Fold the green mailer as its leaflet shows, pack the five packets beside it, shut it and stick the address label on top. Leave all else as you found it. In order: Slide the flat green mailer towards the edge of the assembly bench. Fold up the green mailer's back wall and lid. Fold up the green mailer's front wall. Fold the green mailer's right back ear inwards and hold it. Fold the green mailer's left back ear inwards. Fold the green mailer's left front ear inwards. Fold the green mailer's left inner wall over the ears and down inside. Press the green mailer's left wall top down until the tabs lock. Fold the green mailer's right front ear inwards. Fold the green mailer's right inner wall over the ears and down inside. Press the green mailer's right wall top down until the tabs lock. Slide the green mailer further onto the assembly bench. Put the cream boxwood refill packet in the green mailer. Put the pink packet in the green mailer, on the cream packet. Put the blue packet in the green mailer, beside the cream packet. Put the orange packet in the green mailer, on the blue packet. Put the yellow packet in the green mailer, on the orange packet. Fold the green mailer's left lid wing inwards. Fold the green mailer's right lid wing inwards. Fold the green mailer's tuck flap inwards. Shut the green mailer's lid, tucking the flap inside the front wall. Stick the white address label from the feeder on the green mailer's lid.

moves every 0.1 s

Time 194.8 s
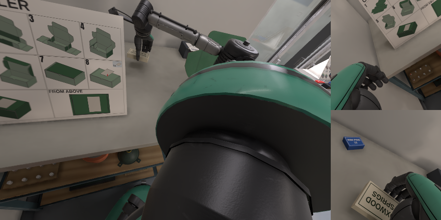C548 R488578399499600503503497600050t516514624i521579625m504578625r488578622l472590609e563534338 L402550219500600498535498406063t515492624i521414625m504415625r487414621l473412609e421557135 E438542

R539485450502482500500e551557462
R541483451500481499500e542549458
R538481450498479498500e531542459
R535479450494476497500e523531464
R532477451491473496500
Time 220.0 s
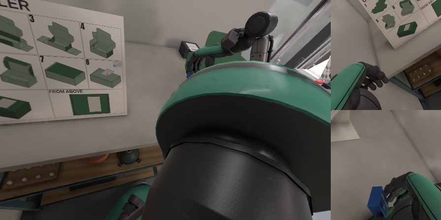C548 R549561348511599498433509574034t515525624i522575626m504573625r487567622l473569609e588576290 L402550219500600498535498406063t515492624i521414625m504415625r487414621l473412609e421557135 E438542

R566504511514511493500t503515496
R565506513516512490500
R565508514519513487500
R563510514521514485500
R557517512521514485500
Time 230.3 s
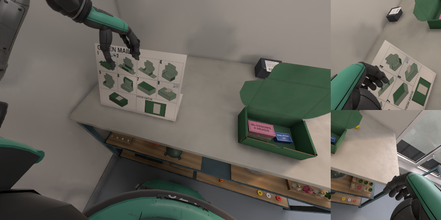C554 R645562198500600501560499580063t515508624i521586626m504585625r487586622l473588609e577573161 L468553336499600499421499439063t515492624i521414625m504415625r487414621l473412609e391554284 E512548

B500497479
B500498490
B500500492
B499501484
B498502471
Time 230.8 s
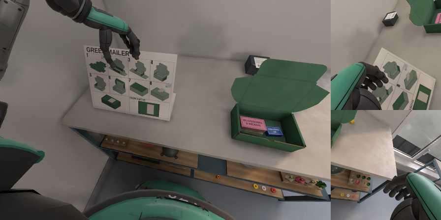C554 R645562198500600500560500580063t515508624i521586626m504585625r487586622l473588609e578573161 L468553336499600499421499439063t515492624i521414625m504415625r487414621l473412609e392554284 E512548

B497503460
B496504449
B496504440
B496505432
B496505426
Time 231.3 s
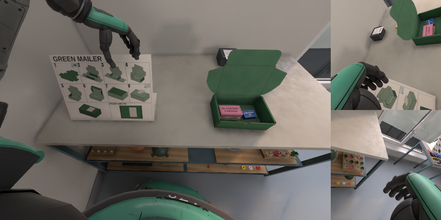C554 R645562198500600500560500580063t515508624i521586626m504585625r487586622l473588609e579573162 L468553336499600499421499439063t515492624i521414625m504415625r487414621l473412609e391554282 E512548

B495506421
B494506419
B494506419
B495505422
B496505426
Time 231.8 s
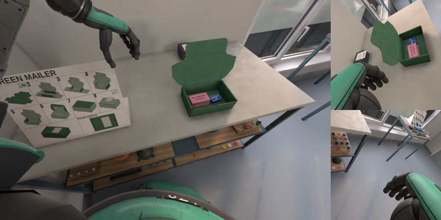C554 R645562198500600501560499580063t515508624i521586626m504585625r487586622l473588609e579573163 L468553336499600499421499439063t515492624i521414625m504415625r487414621l473412609e391554283 E512548

B496505432
B496504440
B497503450
B497503461
B498502472
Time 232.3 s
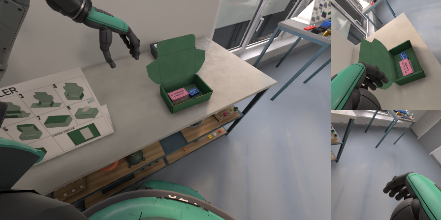C554 R645562198500600501560499580063t515508624i521586626m504585625r487586622l473588609e578573161 L468553336499600499421499439063t515492624i521414625m504415625r487414621l473412609e392554284 E512548

B499501484
hold
hold
hold
hold
R496500514500495500500e498493494 L487499508500495499500t500505500i500495500m500495500r500494500l500495498
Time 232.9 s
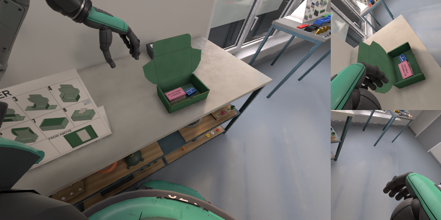C554 R645562198500600500560500580063t515508624i521586626m504585625r487586622l473588609e577573160 L468553336499600499421499439063t515492624i521414625m504415625r487414621l473412609e392554285 E512548

R491501530500489500500e501491494 L472498517500489498500t500511500i500489500m500489500r500489500l500491496
R485501545500483500500e509494500 L458497525500484497500t500513500i500488500m500487500r500488500l499490496
R482501555500479500500 L450497530501481496500m500491500r500492500l500494498
R482501559500478500500 L446497533501480496500l500497499
R481502559501478500500 L446497533501479496500
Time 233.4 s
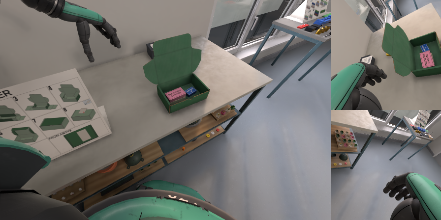C554 R638563221500600499534500594063t515508624i521586626m504585625r487586622l473588609e583570161 L447552349505600500441504420089t515505624i521401625m504401626r487401622l473401605e384550276 E512548

R478503558501477500500 L447497532501479497500
R475503557500478500500 L447497532501479497500
R472503555500481501500 L446497532500479496500
R469503553501484501500e524490514 L446496532501479496500
R466504551501485500500e523488514 L447497532501480497500
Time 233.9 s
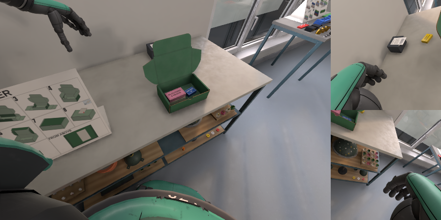C554 R624564250500600499498501600063t515508624i521586626m504585625r487586622l473588609e597566168 L419550367512599504475507403090t515506624i521401625m504401626r487401622l473401605e382547273 E512548

R463505550501486500500e524491519 L447497532501479497500
R462505549501486500500e526491524 L447497532501479496500
R461505548501486500500e527486525 L447497533501479497500
R461505548501487500500e529477526 L448497533501479497500
R462505546502487501500 L448497533501479497500
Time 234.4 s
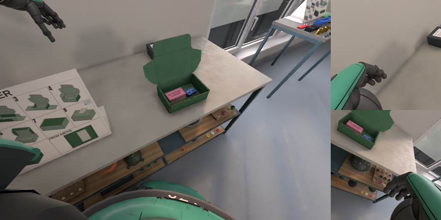C554 R605567276501600499473502596063t515508624i521586626m504585625r487586622l473588609e611558180 L391549384517598510513508401090t515506624i521401625m504401626r487401622l473401605e387546282 E512548

R468504538502489501500 L448498533501479497500
R477502528501493501500 L450497532501480497500
R488501515501496500500 L460497526501483498500
L472497518501488499500
L485497509501493500500
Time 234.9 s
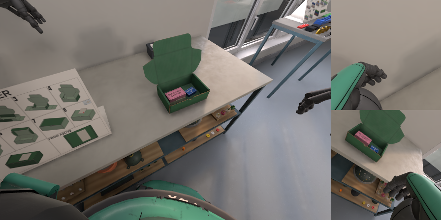C554 R595568288501600499461501592063t515508624i521586626m504586625r487586622l473588609e619549189 L368548399520597516543506410090t515506624i521401625m504401626r487401622l473401605e399533296 E512548

hold
hold
L501499502500500501500
hold
R500500500
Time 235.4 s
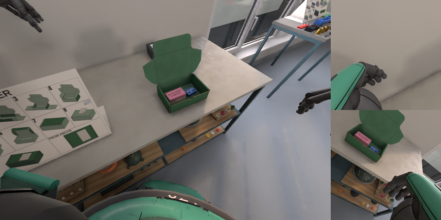C554 R595568288500600500461500592063t515508624i521586626m504586625r487586622l473588609e619550189 L367547400519597517545507411090t515506624i521401625m504401626r487401622l473401605e400531297 E512548

hold
hold
hold
L501499500
hold
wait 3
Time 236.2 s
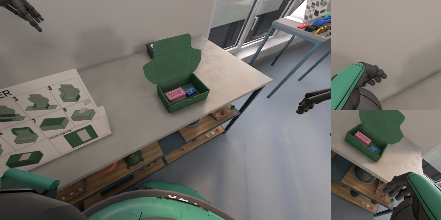C554 R595568288500600500461500592063t515508624i521586626m504586625r487586622l473588609e619550189 L367547400519597517545507411090t515506624i521401625m504401626r487401622l473401605e400531297 E512548

Le496497496
L500499500e493493494
Le493492494
Le494492495
L499499500
